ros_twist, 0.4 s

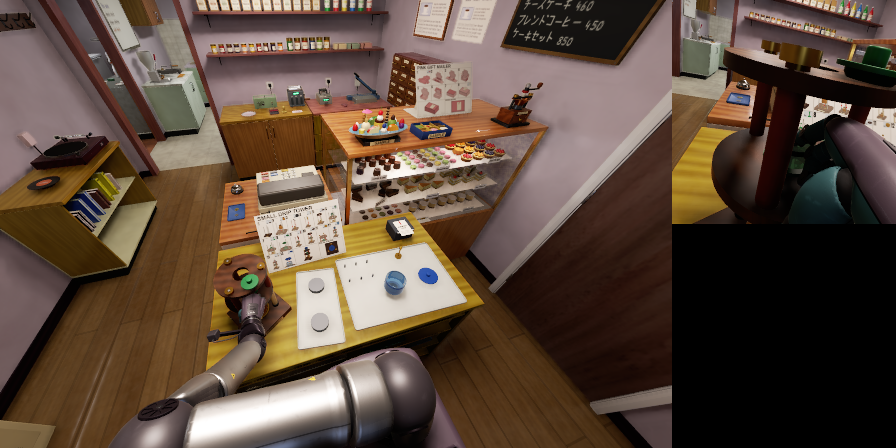R 491 334 193, 54 33 -78, 83 -34 43, 72, tips 15 -12 123, 15 106 123, 6 43 74, -10 40 66, -22 39 60. Base. Camera 19 132 978, 68 -22 -70, -30 -95 0

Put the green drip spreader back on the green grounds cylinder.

twist: {linear: {x: -0.009, y: -0.006, z: 0.008}, angular: {x: 0.06, y: -0.26, z: 0.09}}
gripper: {position: 0.071}
thumb: {thumb_x: 0.000, thumb_y: 0.000, thumb_z: 0.000}
index: {index_x: 0.001, index_y: -0.001, index_z: 0.002}
middle: {middle_x: 0.000, middle_y: 0.000, middle_z: 0.000}
ring: {ring_x: 0.000, ring_y: 0.000, ring_z: 0.000}
little: {little_x: 0.000, little_y: 0.000, little_z: 0.000}
cmd_vel: {linear: {x: 0.000, y: 0.000}, angular: {z: 0.000}}
